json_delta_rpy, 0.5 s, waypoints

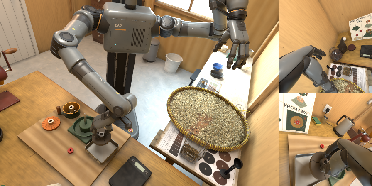R 570 -164 870, -1 0 -100, 0 -100 0, 17, tips 16 29 123, 25 62 125, 6 64 125, -14 43 57. L 524 305 1281, 0 0 -100, -100 0 0, 96, tips 17 13 122, 29 -106 123, 6 -107 125, -18 -107 121. Base. Camera 1018 -179 1557, -71 25 -66, 19 97 16

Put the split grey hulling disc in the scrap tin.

{"right": {"position": {"x": 12.7, "y": 8.5, "z": -46.4}, "rotation": {"roll": 0.1, "pitch": -0.6, "yaw": 0.2}, "grip": 0.03, "thumb": {"thumb_x": 4.0, "thumb_y": 26.0, "thumb_z": -10.0}, "index": {"index_x": -1.0, "index_y": -14.1, "index_z": -5.0}, "middle": {"middle_x": 0.0, "middle_y": -14.5, "middle_z": -6.5}, "ring": {"ring_x": 0.1, "ring_y": -0.1, "ring_z": 0.2}}, "left": {"position": {"x": 0.0, "y": 0.1, "z": -0.1}, "rotation": {"roll": -0.1, "pitch": 0.0, "yaw": 0.0}}}
